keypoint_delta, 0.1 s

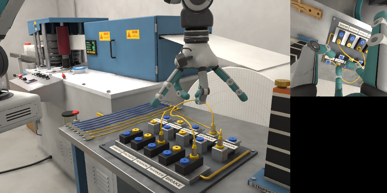R 123 180 609, 0 100 0, -12 0 99, 37, tips 0 -26 130, 111 -36 131, 16 22 131, -16 22 131, -111 -36 130. Base. Camera 1189, -1 26 97, 100 3 0

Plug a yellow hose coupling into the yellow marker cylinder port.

R501500500499500496498500505t500498503i501500499m501501502r499501502l499499499 B500500500
